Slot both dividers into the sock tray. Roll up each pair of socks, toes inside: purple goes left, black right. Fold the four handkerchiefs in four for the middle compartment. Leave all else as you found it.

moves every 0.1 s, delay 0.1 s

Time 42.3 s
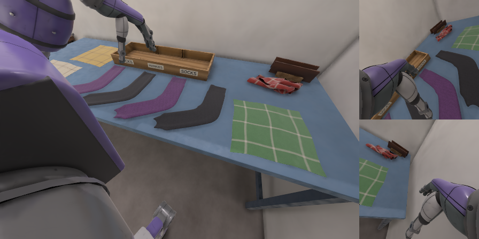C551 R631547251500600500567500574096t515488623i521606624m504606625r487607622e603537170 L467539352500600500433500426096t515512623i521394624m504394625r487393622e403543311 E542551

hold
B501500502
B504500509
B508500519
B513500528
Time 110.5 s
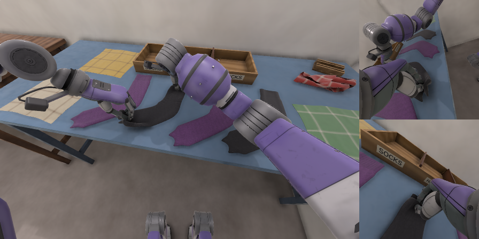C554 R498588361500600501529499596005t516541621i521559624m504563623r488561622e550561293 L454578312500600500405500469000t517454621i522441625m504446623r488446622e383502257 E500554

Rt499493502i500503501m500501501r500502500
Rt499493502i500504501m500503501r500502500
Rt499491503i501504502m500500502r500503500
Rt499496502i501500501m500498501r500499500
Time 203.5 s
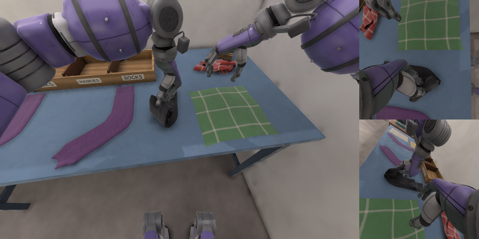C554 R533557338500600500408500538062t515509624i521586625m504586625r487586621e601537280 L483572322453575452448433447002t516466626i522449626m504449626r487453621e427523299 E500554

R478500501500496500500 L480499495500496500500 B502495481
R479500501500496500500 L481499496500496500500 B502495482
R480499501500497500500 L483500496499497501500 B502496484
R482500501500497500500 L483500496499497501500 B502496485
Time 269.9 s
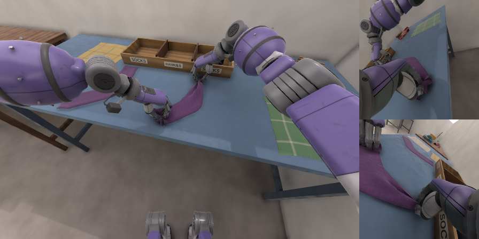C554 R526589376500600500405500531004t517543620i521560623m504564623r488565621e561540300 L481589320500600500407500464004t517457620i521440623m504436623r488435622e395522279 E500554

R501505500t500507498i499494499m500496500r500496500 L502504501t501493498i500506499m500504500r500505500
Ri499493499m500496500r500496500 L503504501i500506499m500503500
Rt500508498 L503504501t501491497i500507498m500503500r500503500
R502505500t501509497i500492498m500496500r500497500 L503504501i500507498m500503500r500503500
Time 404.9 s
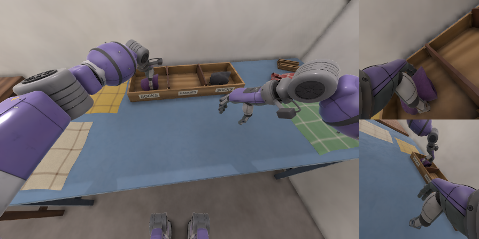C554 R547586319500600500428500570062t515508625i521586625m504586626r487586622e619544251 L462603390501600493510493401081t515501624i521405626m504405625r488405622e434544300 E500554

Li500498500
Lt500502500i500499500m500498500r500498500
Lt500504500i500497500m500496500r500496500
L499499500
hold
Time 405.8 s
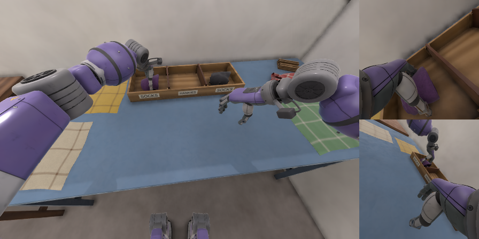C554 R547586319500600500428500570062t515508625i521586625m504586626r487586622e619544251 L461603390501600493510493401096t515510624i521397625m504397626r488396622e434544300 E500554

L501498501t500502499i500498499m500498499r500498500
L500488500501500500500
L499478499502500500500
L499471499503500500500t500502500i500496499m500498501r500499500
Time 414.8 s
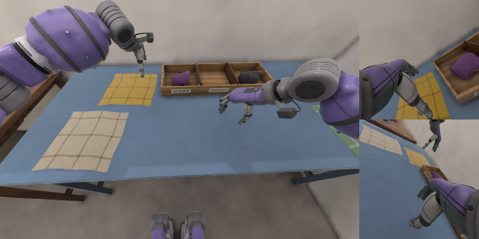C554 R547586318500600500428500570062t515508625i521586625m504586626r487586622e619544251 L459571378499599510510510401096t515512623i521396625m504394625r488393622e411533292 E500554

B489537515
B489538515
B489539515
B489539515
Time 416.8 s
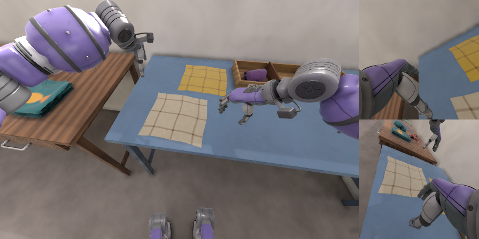C554 R547586318500600500428500570062t515508625i521586625m504586626r487586622e619544251 L459571378499599510510510401096t515512623i521396625m504394625r488393622e411533293 E500554

B499505502
hold
hold
hold
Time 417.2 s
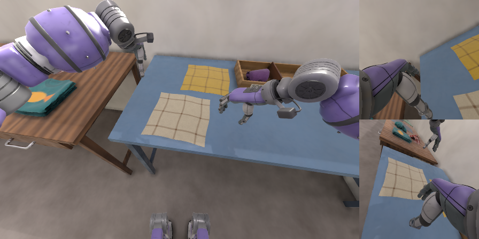C554 R547586318500600500428500570062t515508625i521586625m504586626r487586622e619544251 L459571378499599510510510401096t515512623i521396625m504394625r488393622e411533293 E500554

hold
hold
hold
R500501500 L500501500
R500501500e500497499 Le500498499
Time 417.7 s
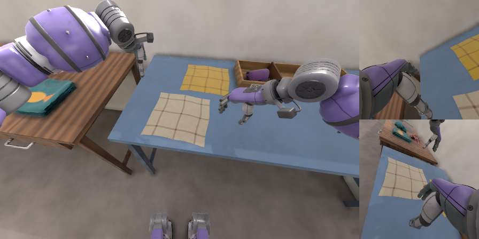C554 R547586318500600500428500570062t515508625i521586625m504586626r487586622e619544251 L459571378499599510510510401096t515512623i521396625m504394625r488393622e411533293 E500554

Re499494499 L500501500e501495499
Re499492498 Le501493498
Re499491498 Le502493498
R500502500e498490498 L500502500e502491497
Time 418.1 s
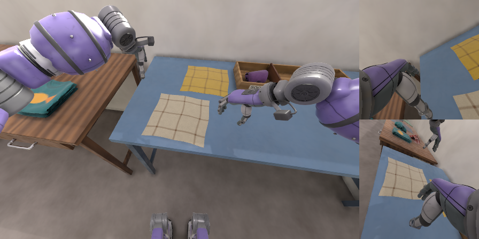C554 R547589319500600500428500570062t515508625i521586625m504586626r487586622e619545252 L459574378499599510510510401096t515512623i521396625m504394625r488393622e411534293 E500554

Re498489497 Le502490497
Re498487497 Le503489497
Re497486497 Le504488497
R500501499e496486497 Le505487496
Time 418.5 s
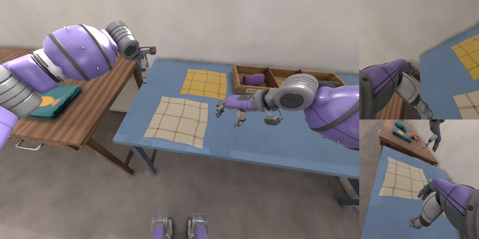C554 R547597321500600500428500570062t515508625i521586625m504586626r487586622e618548253 L459582380499599510510510401096t515512623i521396625m504394625r488393622e412538294 E500554

Re496486497 L500502500e506486496
Re496486498 Le506486496
Re495487498 Le507487496
Re495486498 L500500499e508486495
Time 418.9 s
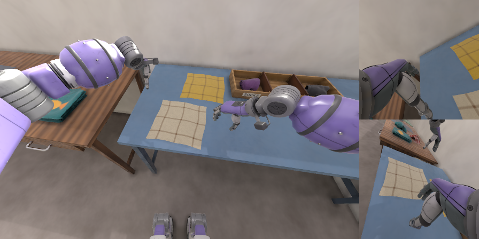C554 R547607324500600500428500570062t515508625i521586625m504586626r487586622e616552255 L459592384499599510510510401096t515512623i521396625m504394625r488393622e415542295 E500554

Re494486498 Le510485495
R500499500e494487498 L500500500e510486495
Re494489498 Le510488496
Re495492498 L500501500e509491496
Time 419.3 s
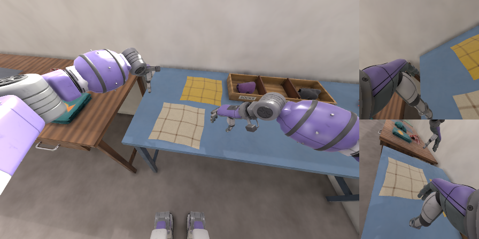C554 R547618329500600500428500570062t515508625i521586625m504586626r487586622e613556258 L459603389499599510510510401096t515512623i521396625m504394625r488393622e420545298 E500554

Re496492498 L500498500e508492496
R500499500 L500498500e505494497
Le503495499
hold
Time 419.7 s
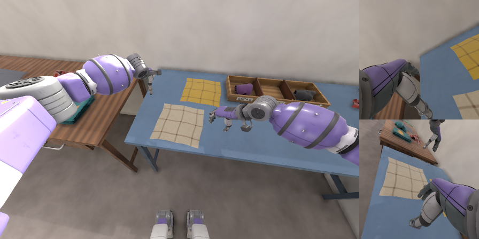C554 R547623332500600500428500570062t515508625i521586625m504586626r487586622e612558261 L459608392499599510510510401096t515512623i521396625m504394625r488393622e422548300 E500554

hold
L500498500
hold
hold
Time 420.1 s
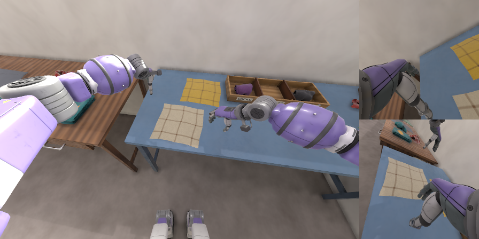C554 R547623333500600500428500570062t515508625i521586625m504586626r487586622e612558261 L459608392499599510510510401096t515512623i521396625m504394625r488393622e423547300 E500554

hold
hold
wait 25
R498501502500503500500 L501503496500501500500t500498501i500501500m500502500r500502500
R495502503500507500500t500501500r500499500 L503506492500502500500t500496501i500503500m500504500r500503500
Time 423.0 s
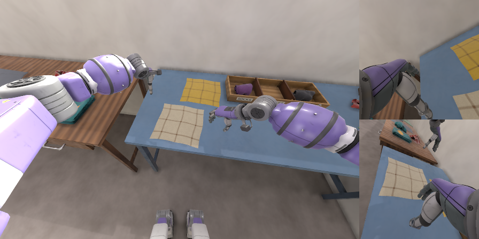C554 R547623333500600500429500570062t515508625i521586625m504586626r487586622e611559261 L459608392499599510510510401096t515512623i521396625m504394625r488393622e422548300 E500554

R491502504500511500500i500499500m500499500 L505509488499504500500t500492502m500502500r500504500
R489502506501514500500 L507510485499504500500t500488503i500501500m500501501r500505500
R489503507501515500500t500505500i500497500m500498500 L508512483499504500500t500497501i500499499m500504501
R490503507501515500500t500501500i500499500m500499500 L507512484499505500500t500499499m500505500r500505500
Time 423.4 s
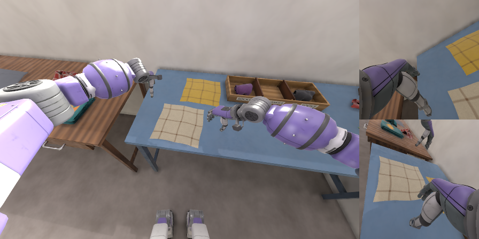C554 R544624335500600500442500582061t515509625i521585625m504585626r487585622e608563262 L462612386499600509504509401087t515502626i521404627m504397625r488399622e419550297 E500554

R489503507501515500500 L507512484499505500500i500496498r500504500
R489502507501515500500r500499500 L507512484499505500500t500499499i500498498m500504500r500505500
R489503507500515500500 L507511484499504500500t500497500i500502498m500505500r500504500
R489503507500515500500m500499500 L508511483499504499500t500495500i500505498m500505500r500505500
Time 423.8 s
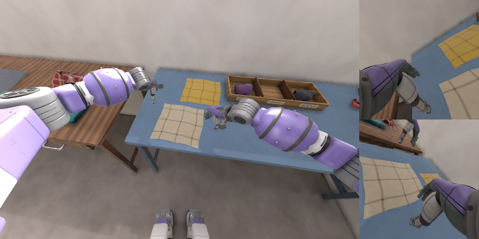C554 R539625338500600501463499593059t515510625i521584625m504584626r487585622e602570265 L465617379500600508497508400084t515503624i521404627m504403625r488405622e416553295 E500554

R490504506501514500500 L508512483498505499500i500501499m500505500r500504500
R490504506501514500500r500499500 L507512484498505500500t500496500i500504500m500505500r500505500
R490504507500515500500t500501500i500499500 L507512484499505500500t500496500i500505500m500505500r500504500
R490505507500515500500t500500499i501500500r500499500 L507513485499505500500t500496500m500505500r500505500e497503496
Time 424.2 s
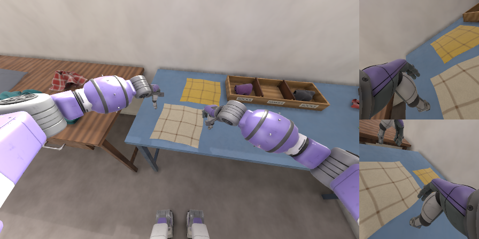C554 R534627341500600501484499599058t515510625i521584625m504583626r487584622e595577267 L468622371501600506490506401073t515497625i521409625m504410625r488411622e413555292 E500554

R490509507501515500500t500505500i500497500m500498500r500499500 L507515485499505500500t500496500i500505500m500505500e499503497
R489511507501514500500t500501500i500498500r500499500 L507518485499505500500t500496500i500505500m500505500r500504500
R490514508500515500500r500499500 L506521484498505501500t500496500m500504500
R491516508500514500500t500499500r500499500 L505521487498505500500t500496500i500503500m500504500r500503500
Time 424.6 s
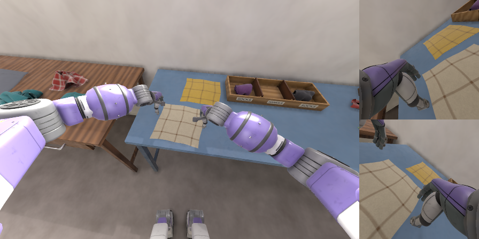C554 R530631345500600502507498600054t515513624i521582625m504582626r487583622e584583269 L471630365501600504482504402061t515492625i521416625m504416625r488415622e413558291 E500554

R493519506501511499500e480509505 L505522489498504500500t500501500i500501500m500501500
R494520504501508499500 L504523492499503500500t500496500i500503500m500502500
R497519503500505500500 L502521496t500498500i500501500m500501500
R499517501 L500517499t500497500i500502500
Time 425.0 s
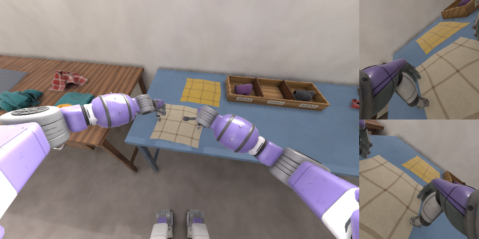C554 R527639347501600502523498597054t515512624i521582625m504582626r487582622e577586271 L473640360501600502477502403056t515489625i521419625m504418625r488418622e415563289 E500554

R500510500 L500510499i500499500
R500503500
hold
hold
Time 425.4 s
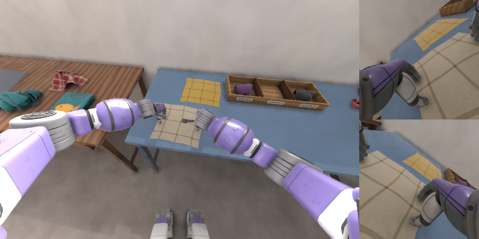C554 R527643347500600502523498597054t515512624i521582625m504582626r487582622e576587270 L473643360501600502477502403054t515488625i521418625m504419625r488418622e416564289 E500554

hold
R500501500 L500501500
R500503500 L500503501
R500504500 L500503501
R500503500 L500503500
R500503500 L500503500
